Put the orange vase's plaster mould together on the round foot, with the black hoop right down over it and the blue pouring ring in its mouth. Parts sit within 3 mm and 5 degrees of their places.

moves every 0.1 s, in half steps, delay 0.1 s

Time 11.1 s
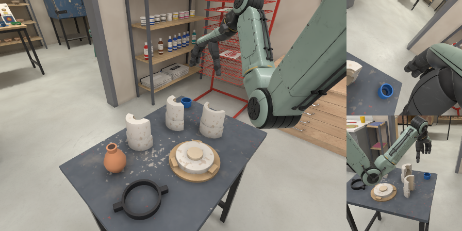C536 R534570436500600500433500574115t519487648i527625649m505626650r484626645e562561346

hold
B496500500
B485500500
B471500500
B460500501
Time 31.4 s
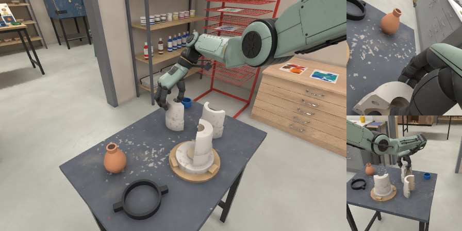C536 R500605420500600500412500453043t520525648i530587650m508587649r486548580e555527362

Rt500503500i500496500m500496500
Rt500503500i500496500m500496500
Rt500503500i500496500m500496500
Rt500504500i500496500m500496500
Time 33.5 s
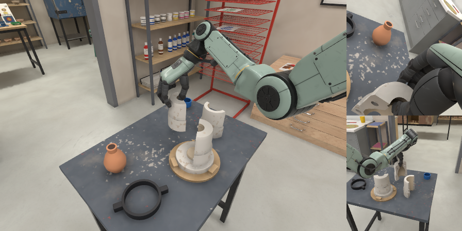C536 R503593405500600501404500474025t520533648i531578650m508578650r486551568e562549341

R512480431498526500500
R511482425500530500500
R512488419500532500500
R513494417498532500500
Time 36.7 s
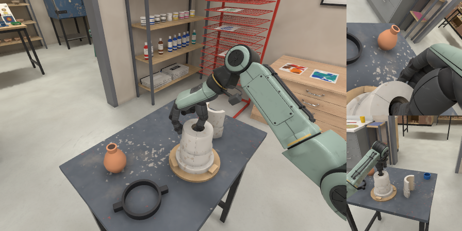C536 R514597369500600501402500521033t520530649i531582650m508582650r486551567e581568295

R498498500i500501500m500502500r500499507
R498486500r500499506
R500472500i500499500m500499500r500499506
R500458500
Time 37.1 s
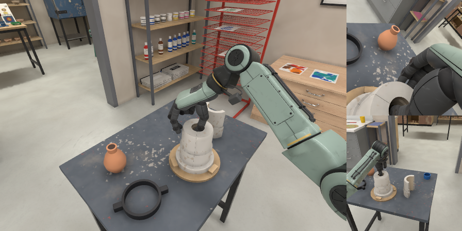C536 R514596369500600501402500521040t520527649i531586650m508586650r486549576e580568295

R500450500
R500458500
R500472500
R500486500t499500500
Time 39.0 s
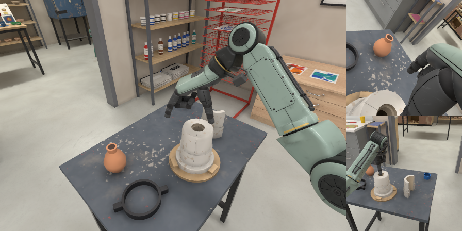C536 R514585369500600501402500521083t520487647i520625648m508552590r486549580e578567299

hold
R495498491500504500500t500508501i500489502
R489498480498510500500t500511501i500486502
R481500467498518500500t500512500i500485501
R475500454498524502500t500511500i500489500
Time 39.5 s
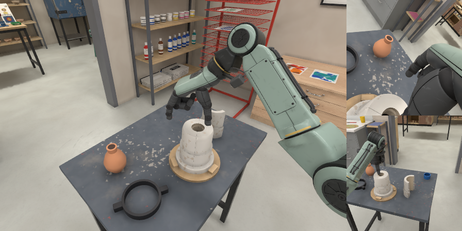C536 R512584366500600500404500527067t520496649i520613650m508552590r486549580e579567297

R470502443498528502500t500511500i500490500
R467506438498534502500t500511500i500490500
R467516440498536502500t500511500i500489500
R470528447500536502500t500511500i500489500
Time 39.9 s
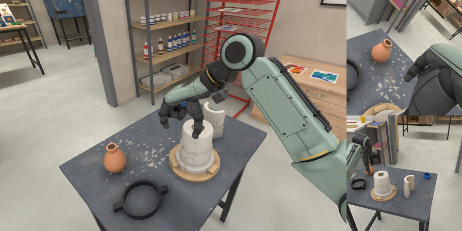C536 R505585353499600498413501549047t520510648i520599650m508552590r486549580e583568288

R474542456499536504500t500511500i500489500
R480552461497536504500t500510500i500490500
R483562465497536504500t500510500i500496500
R484568471497536504500t500498500
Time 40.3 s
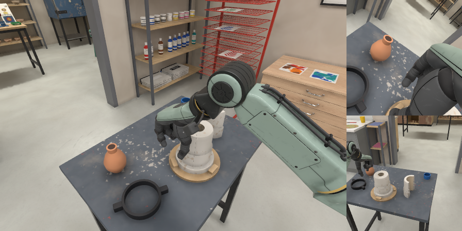C536 R500595344497600497430500571027t520523649i520586650m508552590r486549580e591568281

R486572474497534504500t500504499i500493499m500500499r500500499
R487572476499534504500t500499500i500499500m500500499r500499500
R487562478500532502500t500504500i500499500m500501500
R489550482500526502500t500503500i500497500m500501500
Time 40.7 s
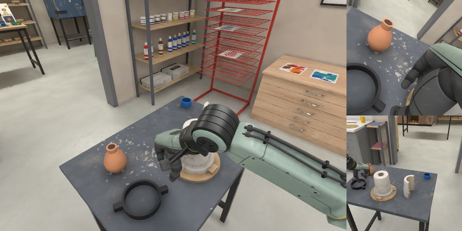C536 R496611338495600497452500587023t520526648i520584650m508552589r486548579e596568280

R492536489500518502500t501513498i502486497m500500497r500501497
R497522491500510502500t500501500i499500500m500500501r500501500
R499510496i499505501r500500501
Rt499495501m500500502
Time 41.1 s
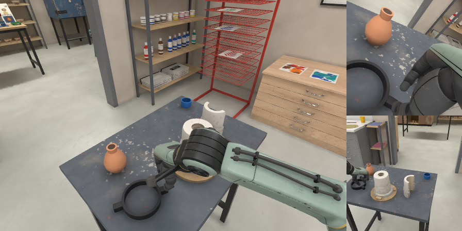C536 R495618335493600498462499593015t520532648i521579649m508553589r486549578e595568282

hold
hold
R500514500498502500500
R500528502
R500536502
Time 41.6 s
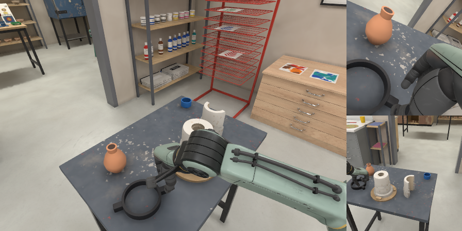C536 R495620335493600497463500593020t520528648i520583650m508553590r486548580e595568282

R500538502
R500534500
R500526500
R500514500
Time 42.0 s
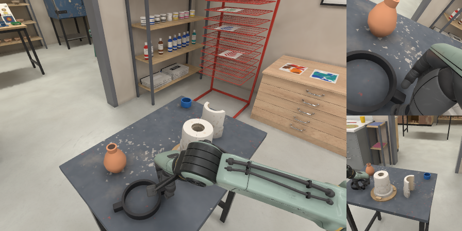C536 R495628336493600497463500593020t520528648i520583650m508553590r486548580e595568282

hold
hold
R500502498t500502500i500498500
R500504498500498500500t500505500i500495500
hold
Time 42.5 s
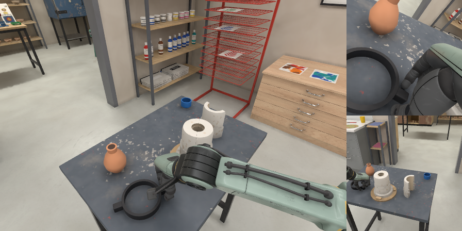C536 R495630336493600497463500593020t520529648i520583650m508553590r486548580e595568282

Rt500504500i501495500
Rt500503500i501495500
Rt500503500i501495500
Rt500504500i500495500
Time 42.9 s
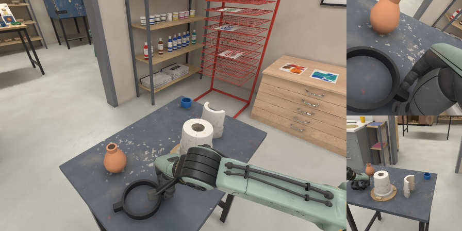C536 R495630335493600497462500593011t520534648i521577650m508553590r486548580e595568282

Rt500504500i500495500
Rt499504500i500495500
Rt499500500i500499500
Rt500506498i501492497m500500499r500500499
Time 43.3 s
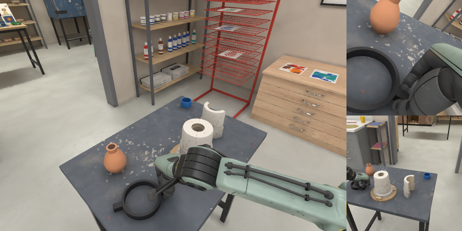C536 R495630336493600497462500593005t520538649i521572651m508553590r486548580e595568282

Rt501514496i502486495m500500496r500500496
Rt502519494i503482493
Rm500500496r500500496
Rt502518494i503482493m500500496r500500497
R500498500m500500496r500500497
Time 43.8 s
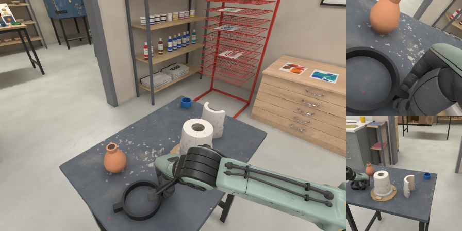C536 R495630336493600497462500593003t520539648i521570650m508553585r486548575e595568282

R502488500500500502500i503482494m500500496r500501497
R502476502497500508500m500500496r500501497
R502460502494500513500
R504446501494500515500i503482493m500500497r500501497
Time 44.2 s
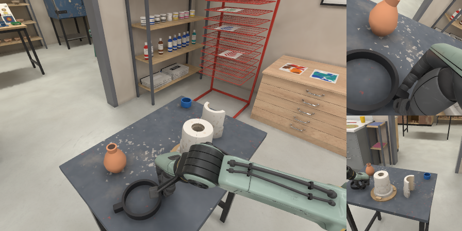C536 R495627336491600496462500593003t520539648i521570650m508553580r486549571e596568281

R504426501496498514500
R502408500497494510500m500501497r500501498
R500398500497492504500
R502396502498492500500r500502499
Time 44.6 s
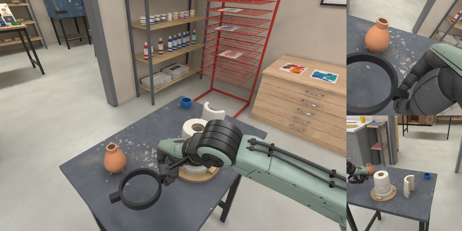C536 R495611336481598492460500592003t519539648i521570650m508553577r486550568e599567279

R507396509500490500500
R517400521500490500500
R535418538498490500500
R550438554498488500500
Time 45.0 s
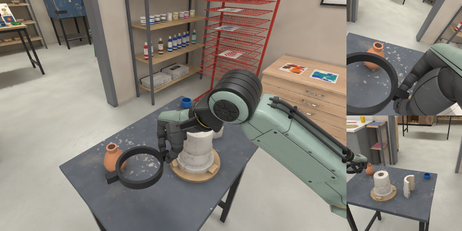C536 R497588338481598491454499589004t519539648i521570650m508554576r486552567e595568280

R557464561500490500500
R559486562500492500500
R559500562500492498500
R559504564500494498500
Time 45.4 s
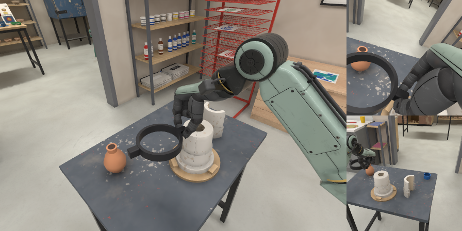C536 R509580350482598489447500585004t519539648i521570650m508554576r486552567e591568279

R561506564500494500500
R565508566500494500500
R565508566502494498500t504518495
R561508562502494498500
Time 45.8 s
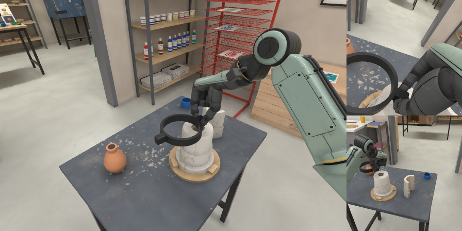C536 R523581365482598488443500582004t519539648i521570650m508554576r486552567e587568282

R554506555500494498500
R540504541500496498500
R524502528500498500500
R512502512
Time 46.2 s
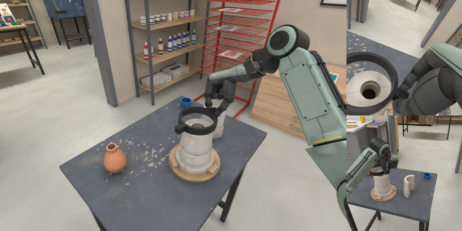C536 R535582377483598487439500579004t520539648i521570650m508554576r486552567e584568289

hold
hold
R498498500
hold
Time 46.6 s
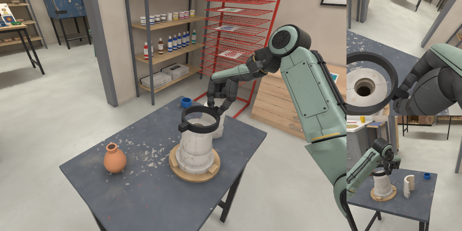C536 R537583378483598487439500579004t520539648i521570650m508554576r486552567e584568290

hold
R500512502500500498500
R497524504502500498500
R495528503
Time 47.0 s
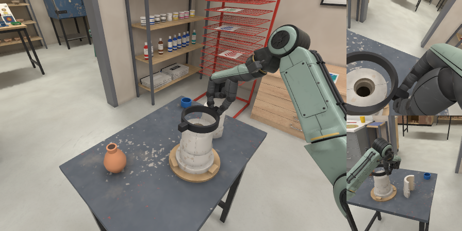C536 R536584379484598487439500579004t520539648i521570650m508554576r486552567e584568290

R497528504
R500526502
R500524500
R500526500
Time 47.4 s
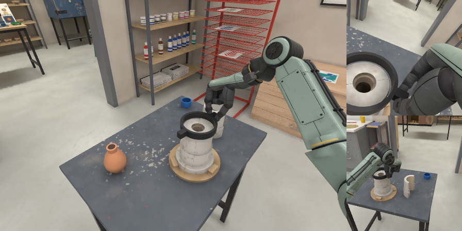C536 R536590379484598488439500579004t520539648i521570650m508554576r486552567e585568288

R500532498
R500538500
R500542500
R500542500
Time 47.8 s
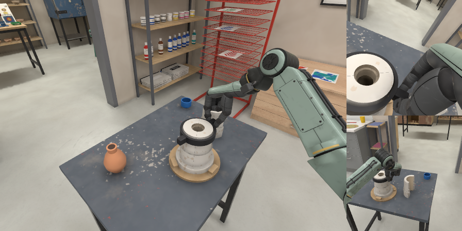C536 R536597379484598488439500579004t520539648i521570650m508554576r486552567e585568285

R500540500
R500532500
R500522500
hold
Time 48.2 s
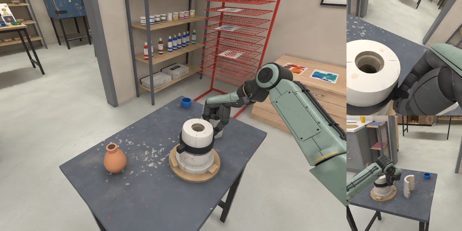C536 R536606379484598488439500579004t520539648i521570650m508554576r486552567e586568283

hold
hold
R500502498t502509497i501491497
Rt499500500i500499500
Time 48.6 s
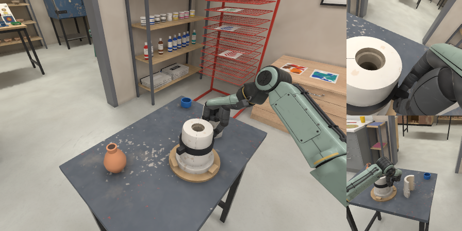C536 R536607379484598488439499579004t520539648i521570650m508554576r486552567e586568283

Rt500499500i500501500
hold
Rt501500500i500501500
R500498500t501499500
R502488502t500495500i499505500m500500501r500500501
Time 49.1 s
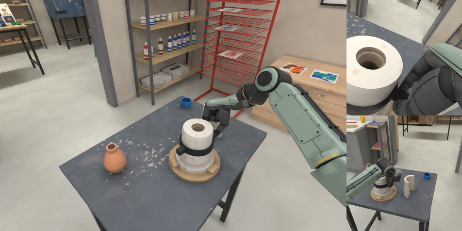C536 R536608379484598488439499579007t520537649i521572650m508554576r486552567e586568283

R504472503t500491500i499510499m500500502r500498505
R504456503500500498500t499490500i498512500m500499508r500499506
R505444505t500490500i499512500m500499505r500499506
R505440505t500490500i499511500m500499508r500499506
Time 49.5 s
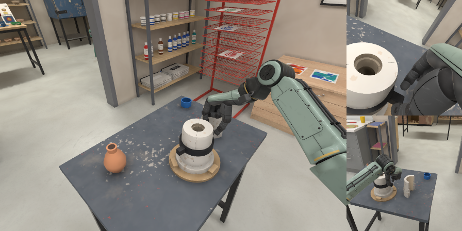C536 R536602380484598489439499579020t520529649i520582650m508553579r486551572e586568284

R505440505t500489500i500510500m500500506r500498505
R502442512500502502500t500489500i500510500m500500506r500498504
R496452526498508502500t500489500i500511500
R483486548498516502500t500493500
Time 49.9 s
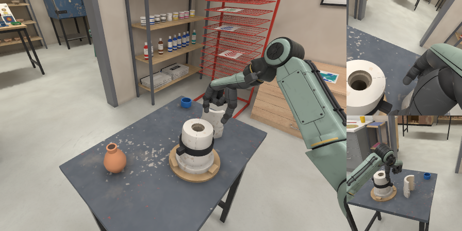C536 R537588381484598489439499580039t519516649i519595650m508553588r486549578e584568289

R467518568497524504500t500497500i500504500
R462532579497528504500
R459534585497532504500
R460536587499534504500
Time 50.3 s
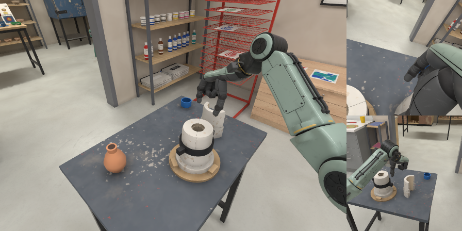C536 R531590395480597489453500588049t519509649i519603650m508553589r486548579e581567300

R462536587501534504500
R468536588501534506500
R476536591501534506500
R484538593503534505500
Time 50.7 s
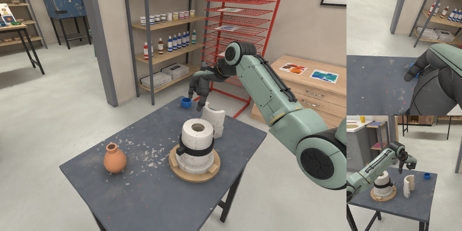C536 R523597415475596493477501597049t519509649i519603650m508553589r486548579e576564312

R490538594503534505500
R496536594503534505500
R500536593503532505500
R501534587503530505500
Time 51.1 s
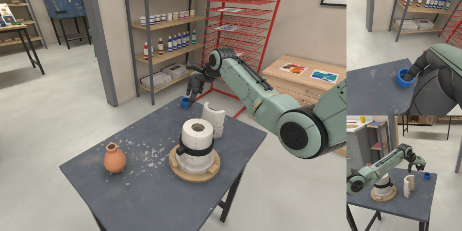C536 R520605436470595500502501600049t519509649i519603650m508553589r486548579e571559325

R504530581503530505500
R504526569504526503500
R502522555504520501500
R500516538504514501500
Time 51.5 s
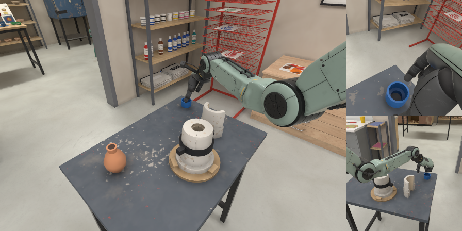C536 R521612454467594507523501597049t519509649i519603650m508553589r486548579e566550339

R500510524504510501500
R500506512502506500500
hold
hold
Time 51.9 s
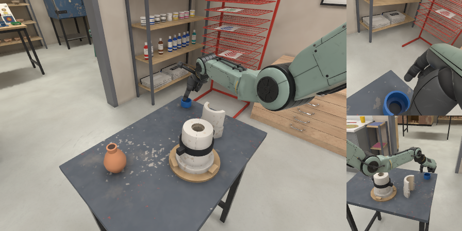C536 R521615461467594510531500595049t519509649i519603650m508553589r486548579e563546345

R500500498
R500502500
R500514500
R500526502
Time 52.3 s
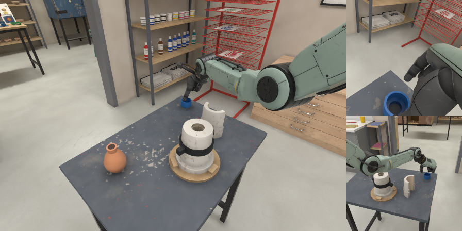C536 R521615461467594511531500595049t519509649i519603650m508553589r486548579e563546345

R500536500
R500540500
R500536500
R500526500
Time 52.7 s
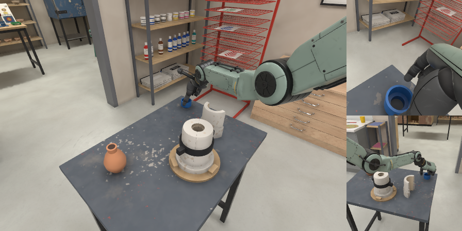C536 R521622461467594510531500595049t519509649i519603650m508553589r486548579e562543348

R500514498
hold
hold
R500500500
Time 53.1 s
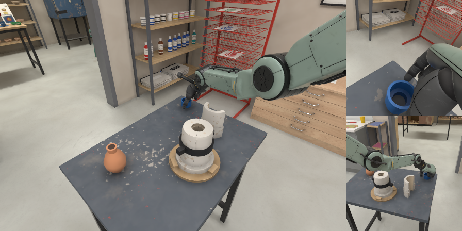C536 R520626461467594511531500595049t519509649i519603650m508553589r486548579e561542350

hold
Rt500502500
R500502500t500505500i500496500
Rt500505500
R500502500t500505500i500496500
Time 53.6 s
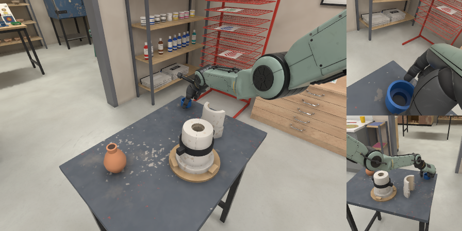C536 R520626461467594511531500595045t519512649i519601650m508553589r486548579e561541350

Rt500504500i500496500
Rt500504500i500495500
Rt500504500i500495500
Rt500504500i500495500
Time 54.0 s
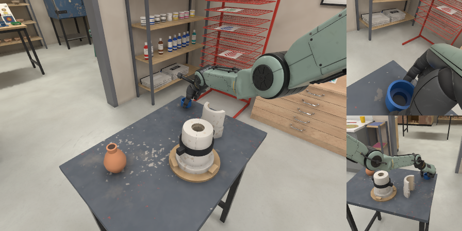C536 R520626461467594511531500595037t519517649i519595650m508553589r486548579e561541350

Rt500504500i500495500
Rt500504500i500494500
Rt500501500i500498500
Rt501505499i501494499m500500499r500500499
Rt501511498i501489498m500500496r500500496
Rt501513498i502488498
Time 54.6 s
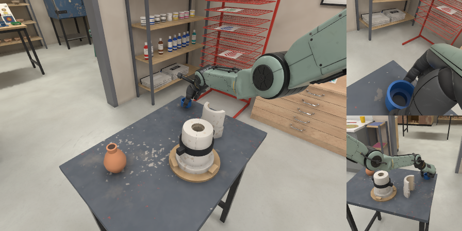C536 R520627461467594511531500595032t519520649i520590650m508553588r486548579e561541350

R500498500t501514498i502487498m500500496r500500496
R500488500m500500496r500500497
R500474498i501487498m500500496r500500497
R500462490m500500496r500501497
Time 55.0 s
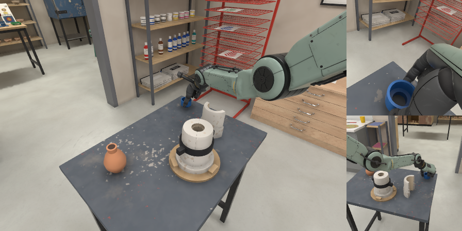C536 R520625461467594511531500595031t520521648i520590650m508553583r486548574e561542349

R499456478500502500500
R499456464m500500496r500501497
R502460450500504500500
R503464442m500501497r500501497
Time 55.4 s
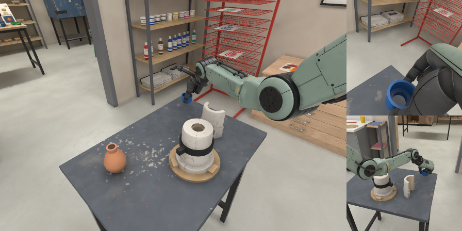C536 R520615455467594512532500595031t520521648i519590650m508553578r486549570e564549341

R502462436498504500500
R499458427498506500500
R500454421498506500500r500502499
R501452415498506500500
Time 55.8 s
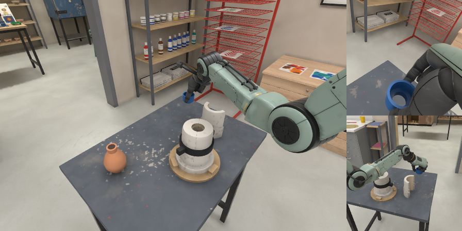C536 R521606440468594513537499593032t520521648i519590650m508554576r486550568e567558326

R501450413498506500500
R501450413498506500500
R501450413498506500500
R501450413498506500500
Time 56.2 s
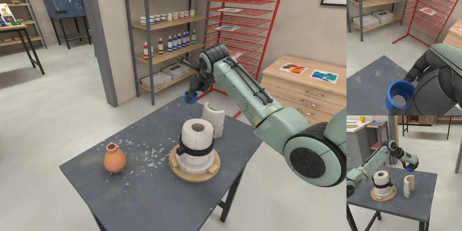C536 R521594420469594515541499591032t520521648i519590650m508554576r486552567e571564312

R501450413498506500500
R501454411498506500500
R502462407498506500500
R501470403498506500500
